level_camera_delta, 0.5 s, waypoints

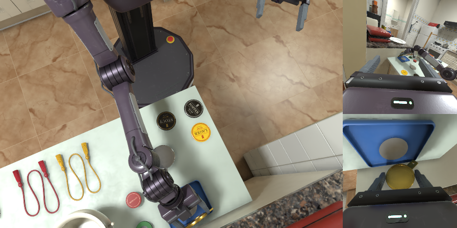R 65 891 -99, 49 73 -47, 80 -17 57, 82. L 292 655 435, -22 7 -97, -96 -20 21, 110. Camera 1713, 0 97 25, 100 0 0

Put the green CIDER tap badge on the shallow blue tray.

R500484504479467515488 L500500500500500500500
